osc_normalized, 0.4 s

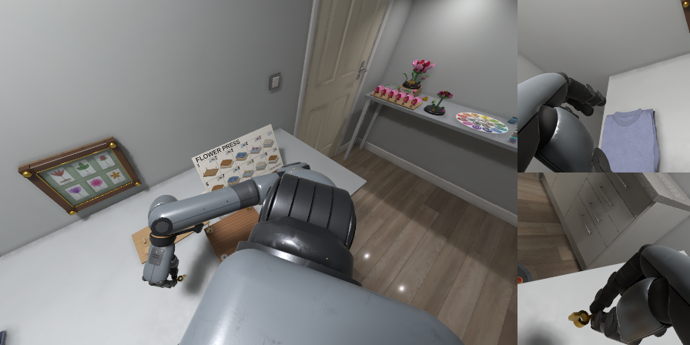R 381 -167 147, 0 -1 -100, -12 99 -1, 0, tips 16 40 123, 24 53 125, 6 45 63, -14 43 56. L 497 160 577, 0 0 -100, -100 0 0, 96, tips 17 13 122, 29 -106 123, 6 -107 125, -18 -107 121. Base. Head -70 45. Camera 78 -77 771, 25 -67 -70, -94 -35 0

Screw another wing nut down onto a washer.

[0.001, -0.002, 0.000, 0.000, 0.000, 0.000, 1.00, 0.000, 0.000, 0.000, 0.000, 0.000, 0.000, 0.000, 0.000, 0.000, 0.000, 0.000, 0.000, 0.004, -0.003, 0.002, 0.000, 0.000, 0.000, -1.00, 0.000, 0.000, 0.000, 0.000, 0.000, 0.000, 0.000, 0.000, 0.000, 0.000, 0.000, 0.000, 0.022, -0.002, -0.350, 0.000, 0.000]
